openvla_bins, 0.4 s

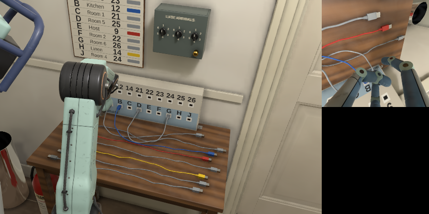R -274 24 1240, -29 49 82, -46 -83 33, 34, tips 0 26 111, 22 12 146, -21 12 147. Base. Camera 843, 6 -82 -57

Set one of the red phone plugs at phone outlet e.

100 145 115 131 66 84 61 128 128 128 128 128 128 128 128 128 128 128 128
